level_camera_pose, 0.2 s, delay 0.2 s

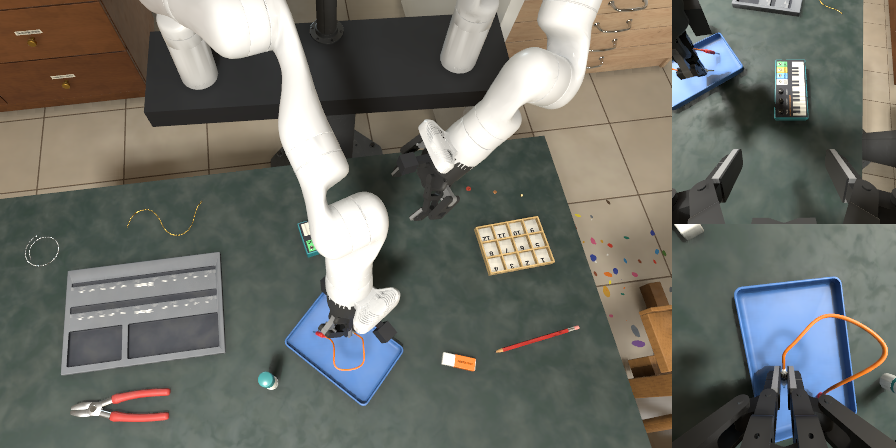R 33 897 157, 3 96 -26, -72 -16 -67, 7. L 140 809 384, -48 87 -15, -31 0 95, 85. Camera 1744, 1 93 37, 100 -1 0
R508724289503596474428484433007 L535702346452587485469500595085

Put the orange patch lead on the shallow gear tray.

R510725288501597476428484432018
